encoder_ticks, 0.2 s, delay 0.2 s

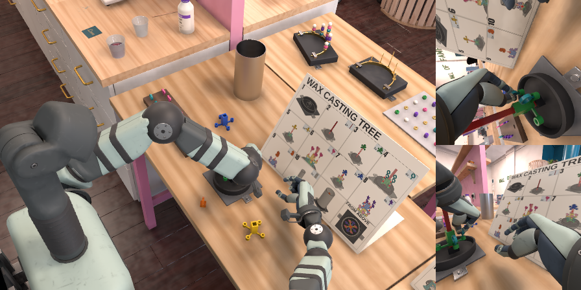R joints 92 23 48 67 -31 -20 -23, 618 23 76, -16 84 -52, 86 38 34, 17, tips 13 19 105, 13 59 105, 5 37 62, -8 34 56. L joints 122 -12 32 79 68 -12 -7, 570 160 64, -20 50 -84, -96 -28 5, 0, tips 10 -35 104, 15 -41 105, 5 -38 53, -8 -36 47. Torso joints 682. Base. Camera 65 -477 1093, 36 54 -76, 84 -54 1
3098,2306,2599,2809,1697,1822,1786,17,13,19,105,13,59,105,5,37,62,-8,34,56,3437,1912,2407,2943,2817,1910,1972,0,10,-35,104,15,-41,105,5,-38,53,-8,-36,47,682,0,0,2048

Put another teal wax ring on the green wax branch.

3098,2306,2599,2809,1697,1822,1786,17,13,19,105,12,59,105,5,37,62,-8,34,56,3428,1908,2403,2931,2821,1904,1976,0,15,-49,99,16,-31,101,5,-38,53,-8,-36,48,682,0,0,2048
